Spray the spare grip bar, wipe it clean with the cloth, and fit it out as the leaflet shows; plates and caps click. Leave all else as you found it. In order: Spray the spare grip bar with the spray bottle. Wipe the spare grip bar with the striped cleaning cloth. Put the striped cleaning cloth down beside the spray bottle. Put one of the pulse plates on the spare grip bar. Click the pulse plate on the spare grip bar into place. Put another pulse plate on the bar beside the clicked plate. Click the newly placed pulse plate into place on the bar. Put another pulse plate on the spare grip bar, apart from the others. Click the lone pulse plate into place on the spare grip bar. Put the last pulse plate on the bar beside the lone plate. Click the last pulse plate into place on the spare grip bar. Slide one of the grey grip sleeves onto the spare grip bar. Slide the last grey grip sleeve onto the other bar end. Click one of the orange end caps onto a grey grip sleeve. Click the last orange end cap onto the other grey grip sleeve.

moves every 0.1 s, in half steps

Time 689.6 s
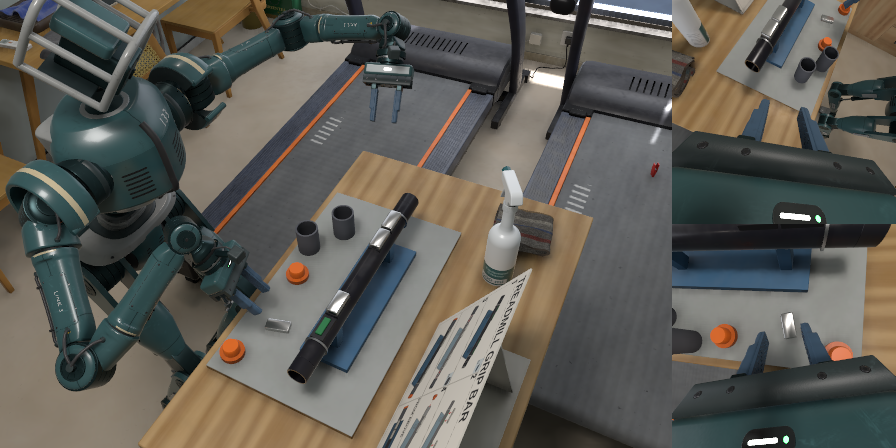C546 R446746434556582488479500402046e368740397 L513718539483572433403500524040e457695612

hold
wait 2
R513528494
R525558491
R533578488500502500500
R531576488
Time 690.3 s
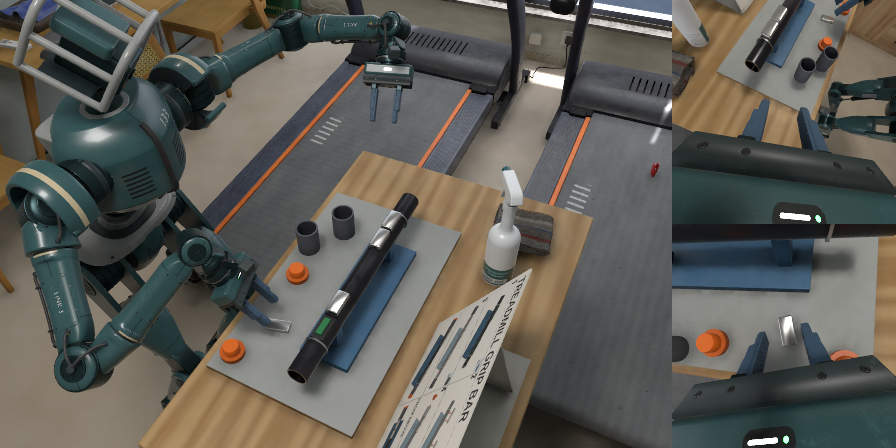C546 R449753433556582488478500402046e366743398 L513718539483572433403500524040e457695612

R521556494
R512532497500500500500
R504512500
hold
hold
